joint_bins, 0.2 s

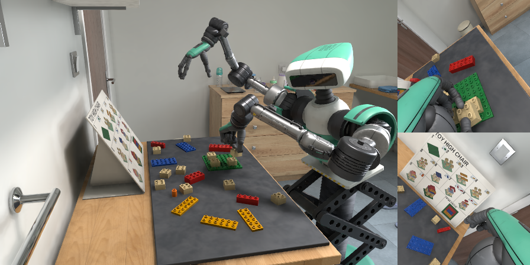R joints 143 54 -76 86 -92 103 -148, 539 -278 316, 0 -1 -100, 100 0 0, 96, tips 15 -12 123, 21 106 124, 4 106 125, -13 107 122, -28 104 102. L joints 110 38 -74 98 114 -76 -31, 495 14 83, -1 0 -100, 5 100 0, 8, tips 18 -31 107, 18 -62 108, 7 -45 63, -10 -43 56, -22 -42 51. Torso joints 120. Base. Camera 979 949 513, -33 -89 -32, -94 35 -1

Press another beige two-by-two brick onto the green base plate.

130 127 129 127 128 129 128 255 128 128 128 128 128 128 128 128 128 128 128 128 128 128 128 130 98 122 113 126 133 127 0 128 127 127 128 129 127 128 128 128 128 128 128 128 128 128 127 128 128 128
